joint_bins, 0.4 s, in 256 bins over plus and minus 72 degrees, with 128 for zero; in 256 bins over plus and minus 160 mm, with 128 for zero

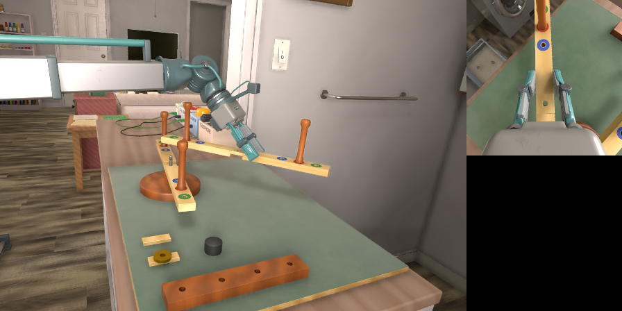R joints -6 92 185 188 -36 -68 -120, 984 -26 125, 47 -50 -73, -73 -68 0, 31. Torso joints 616. Camera 623 -685 353, 40 86 -31, 91 -40 7

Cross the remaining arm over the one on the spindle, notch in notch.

129 130 102 102 145 140 97 0 128
